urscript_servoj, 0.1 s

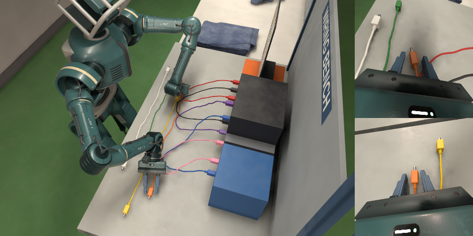R joints 80 54 -117 116 39 -106 -32, 395 -391 17, 20 -76 -62, -97 -25 -1, 35. L joints 95 15 -135 112 82 -101 6, 339 240 17, 4 80 -60, 100 -5 0, 44. Torso joints 420. Base. Camera 643 -926 1166, -17 62 -76, 95 30 3
servoj([1.4010, 0.9463, -2.0416, 2.0232, 0.6777, -1.8470, -0.5586]) # right
rq_move(174) # right
servoj([1.6526, 0.2587, -2.3511, 1.9554, 1.4359, -1.7586, 0.1078]) # left
rq_move(154) # left
set_torso([0.420])
set_base([0.000, 0.000, 0.0000])

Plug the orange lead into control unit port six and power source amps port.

rq_move(255) # right
rq_move(246) # left
set_base([0.000, 0.000, -0.0001])
